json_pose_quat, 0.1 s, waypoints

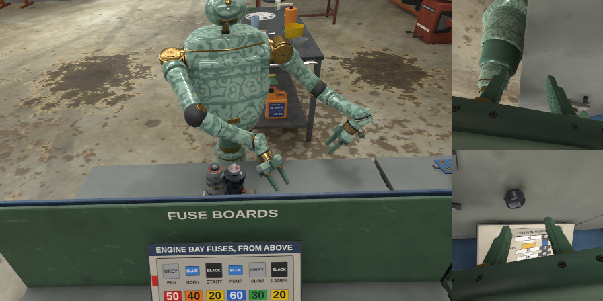R 469 132 78, 63 36 -69, -47 88 2, 52. L 275 431 82, -15 -56 -81, 96 -27 1, 57. Base. Camera 1413 -235 1018, -79 12 -60, 18 98 -5
{"right": {"position": [0.469, 0.132, 0.078], "rotation": [0.382, -0.219, 0.891, 0.106], "gripper": 0.052}, "left": {"position": [0.275, 0.431, 0.082], "rotation": [0.187, 0.761, 0.573, -0.241], "gripper": 0.057}, "base": [0.000, 0.000, 0.000]}

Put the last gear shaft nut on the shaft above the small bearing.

{"right": {"position": [0.477, 0.120, 0.058]}, "left": {"position": [0.274, 0.430, 0.082], "rotation": [0.186, 0.762, 0.571, -0.241]}}
